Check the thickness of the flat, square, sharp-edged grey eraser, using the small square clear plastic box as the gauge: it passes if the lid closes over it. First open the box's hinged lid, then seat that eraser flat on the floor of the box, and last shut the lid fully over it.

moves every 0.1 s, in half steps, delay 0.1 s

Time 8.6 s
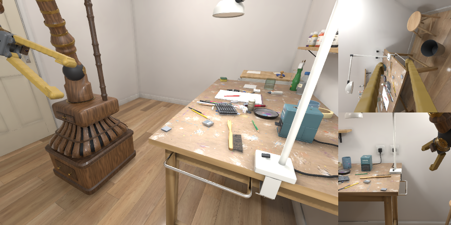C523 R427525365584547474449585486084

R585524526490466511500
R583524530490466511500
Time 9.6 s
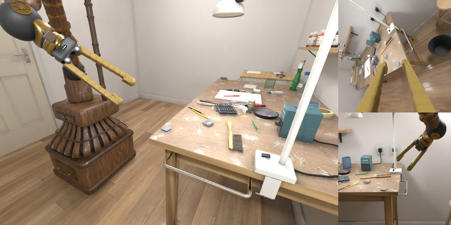C523 R468540381575565514455566440060

R563528532489468510500
R561530531489468510500
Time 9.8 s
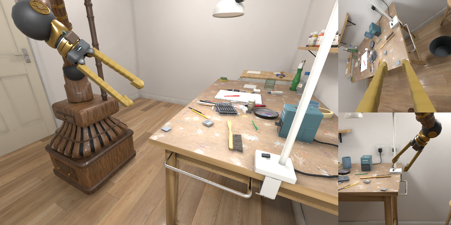C523 R475543384569569520460560431060

R559530530486468511500
R557530529486468511500
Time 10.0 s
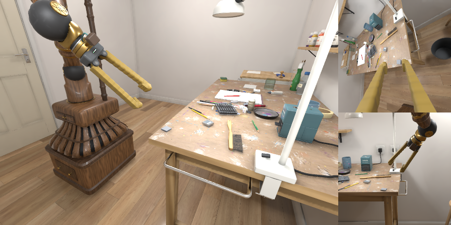C523 R481546387564573525466556424060

R557530529486468511500
R555530528486468511500
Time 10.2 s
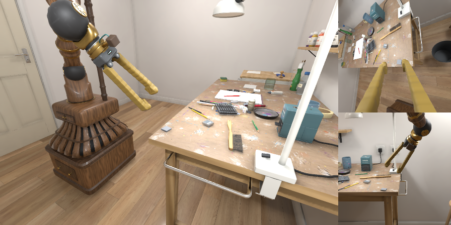C523 R488550391557577528473550418060

R555532528487468509500
R554532525487468509500
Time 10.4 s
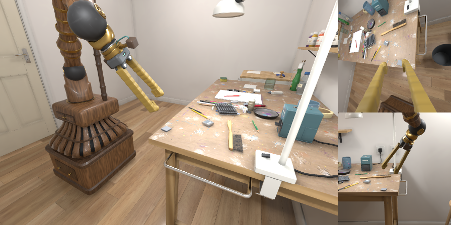C523 R493553394550581531482545412060

R555530524484470510500
R556530522484470510500
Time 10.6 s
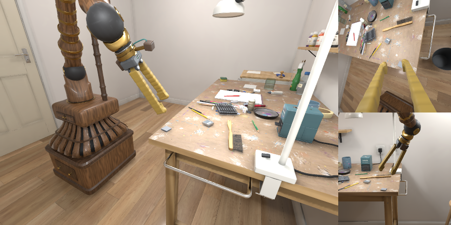C523 R499557396543584532491540409060

R554530521484470510500
R554532521484470510500
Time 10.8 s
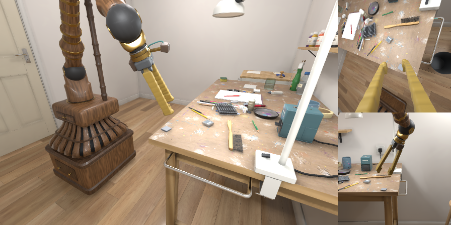C523 R505560399536588532500534406060

R556528522483470508500
R557532520482470509500
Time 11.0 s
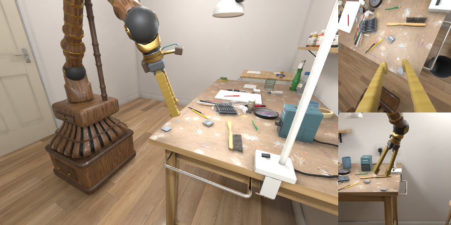C523 R511563401529591530509529405060

R558530518482470509500
R558530518482470509500
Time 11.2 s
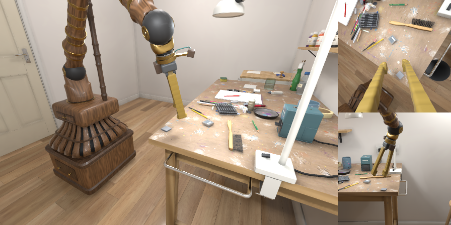C523 R517567403522594527519523405060

R560528517483470508500
R562528518481472507500
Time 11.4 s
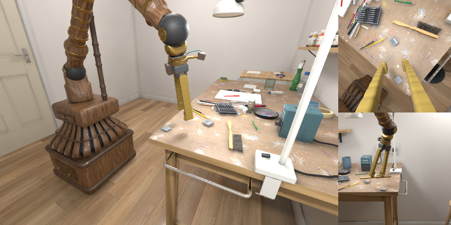C523 R524570405516596523530518406060

R562528518481472509500
R564528519481472509500
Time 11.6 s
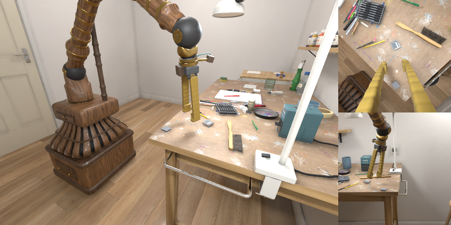C523 R530573407511598519539513409060

R567528518480472506500
R568526519480472506500
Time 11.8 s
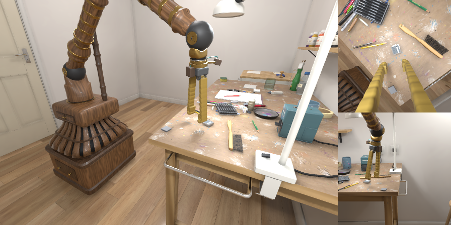C523 R537576409505599513548509413060

R562524518481474507500
R550518515485480504500
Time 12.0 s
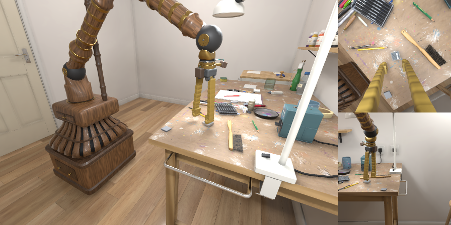C523 R545579411502600506557504418060

R533510509490488502500
R515504505496494500500
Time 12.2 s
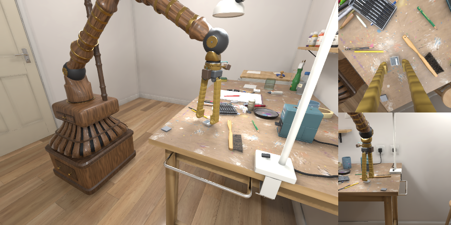C523 R549581412500600501562501422060

hold
hold
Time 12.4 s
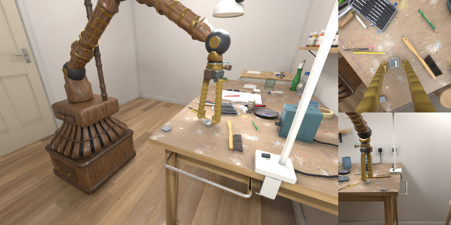C523 R551581412499600500564501423060

R500498500499500497491
R500502500
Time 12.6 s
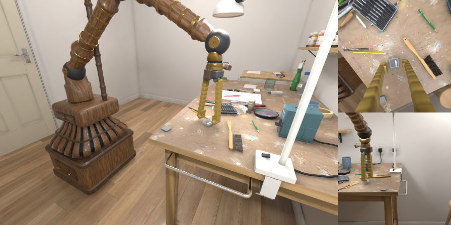C523 R550581412500600500564500423060

R498506499500500500500
R498510499
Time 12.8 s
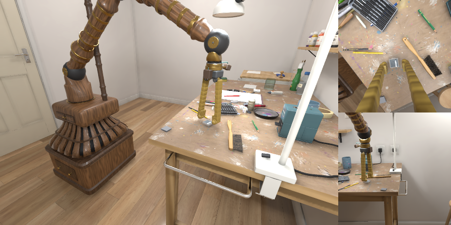C523 R551581412500600500564500423058

R500510500
R500512500
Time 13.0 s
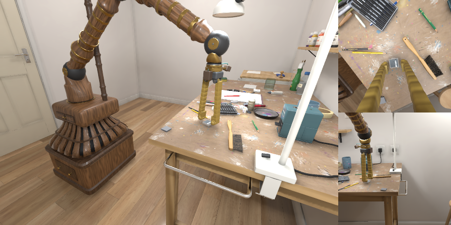C523 R550582412500600500564500423051

R500512500
R500512500
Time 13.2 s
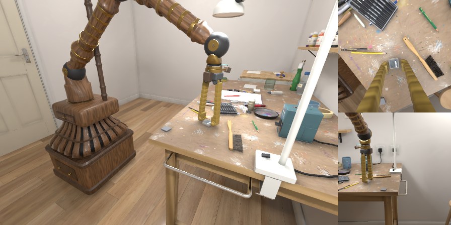C523 R550584412500600500564500423051

R499510502
R499510502
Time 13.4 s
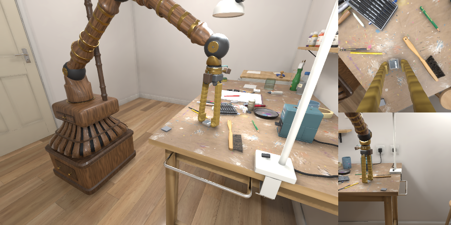C523 R550585412500600500564500423051

R500510500
R500512500
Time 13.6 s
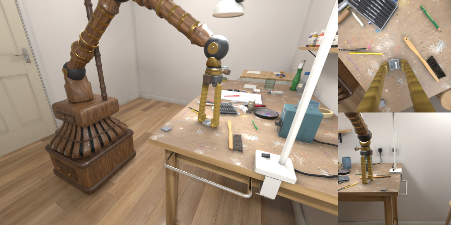C523 R550586412500600500564500423051

R500500500
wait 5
R496500500
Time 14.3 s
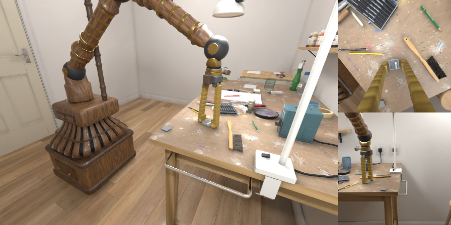C523 R551586412500600500564500423051

R494500499500500500490
R496500498500500500469
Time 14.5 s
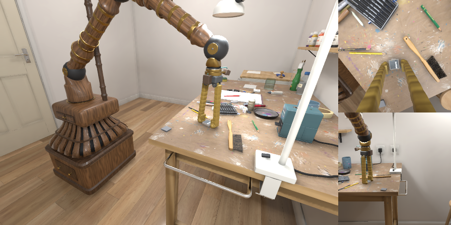C523 R550586412500600500564500423051

hold
hold
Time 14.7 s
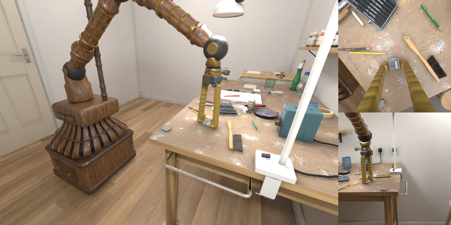C523 R550586412500600500564500423051

hold
hold
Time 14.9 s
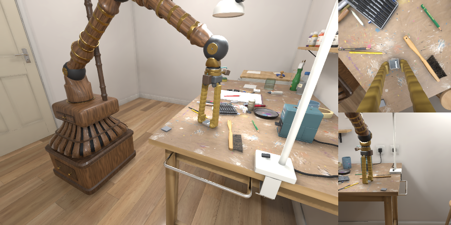C523 R550586412500600500564500423043

R499500502
hold
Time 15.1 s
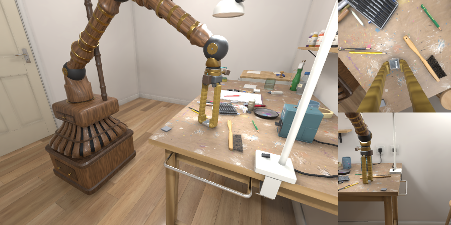C523 R550586412500600500564500423040

R498498499
R491484482496494505500
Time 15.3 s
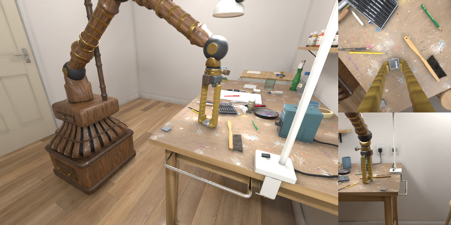C523 R550586412500600500564500423039

R480470462489490508500
R467468438486486511500
